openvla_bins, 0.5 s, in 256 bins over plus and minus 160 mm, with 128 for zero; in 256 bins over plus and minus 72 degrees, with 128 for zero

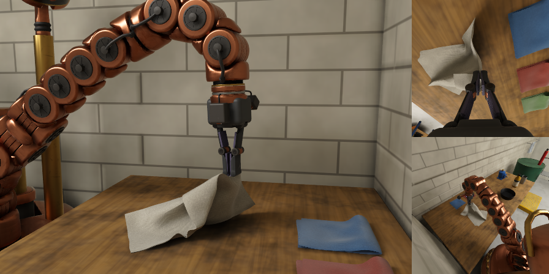R 50 59 747, 5 99 13, 85 2 -53, 2. Camera 297, 0 -99 -15

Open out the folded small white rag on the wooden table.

158 180 125 124 109 120 3
